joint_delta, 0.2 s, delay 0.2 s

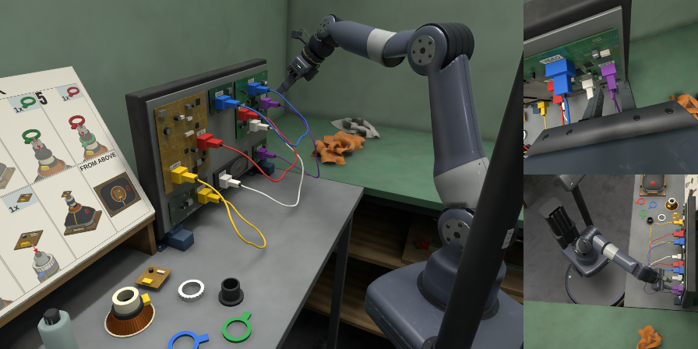R joints -6 32 51 24 64 -39, 671 150 307, 49 42 -76, 66 -75 1, 29. Torso joints 441. Camera -342 629 552, 84 -34 -44, -37 -93 0

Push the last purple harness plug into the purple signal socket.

R526459441499602518500
